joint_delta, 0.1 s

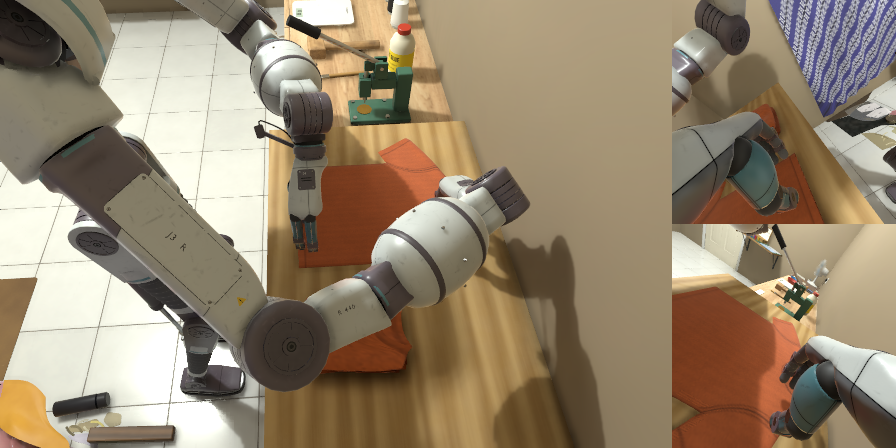R joints 49 33 -53 83 82 -70 -59, 648 -91 55, 0 0 -100, 0 100 0, 50, tips 21 22 153, 30 93 155, 6 93 155. L joints 35 33 -67 123 49 -65 -17, 335 -91 61, 0 0 -100, 0 100 0, 50, tips 22 -23 153, 30 -93 155, 6 -93 154. Torso joints 568. Base. Camera 358 -731 922, 4 60 -80, 100 -7 0

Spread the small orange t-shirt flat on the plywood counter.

R510488501473503495487499t500500500i500500499m500500500 L509496504485514503489501t500500500i500500500m500500501 B487500500
